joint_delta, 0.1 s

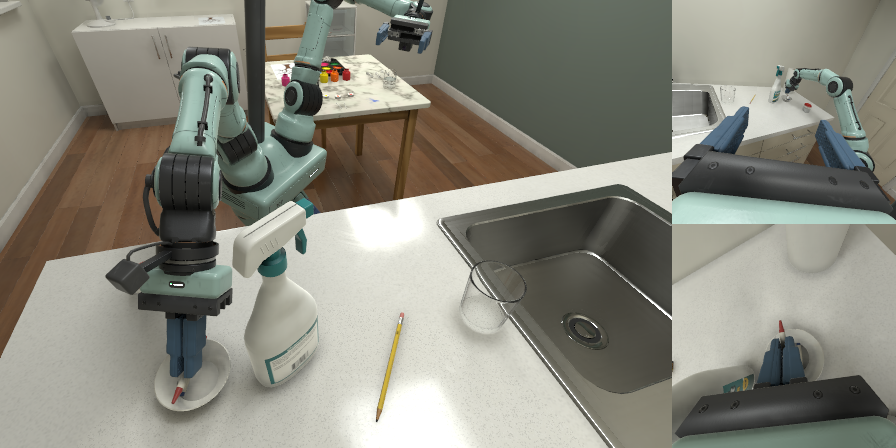R joints 21 18 -33 65 -7 44 -160, 321 -688 77, 23 -53 -81, -92 -40 0, 7. L joints -19 -12 -20 107 64 80 80, 279 91 282, 14 -99 -7, -99 -14 8, 94. Torso joints 244. Camera 579 -776 487, -36 66 -66, 87 48 1

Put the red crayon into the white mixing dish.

R518503514502520488471493
